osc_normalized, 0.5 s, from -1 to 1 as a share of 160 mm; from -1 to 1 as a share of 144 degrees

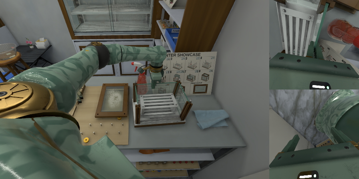R -9 -254 641, 1 0 -100, -32 95 -1, 110. L 547 344 1018, 0 0 -100, 66 75 0, 5. Base. Camera 87 56 1518, 51 49 -71, 69 -72 0

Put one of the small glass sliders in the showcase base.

[0.000, 0.000, 0.000, 0.000, 0.000, 0.000, -1.00, -0.003, 0.000, 0.012, 0.003, 0.001, 0.000, 0.60, 0.000, 0.000, 0.000]
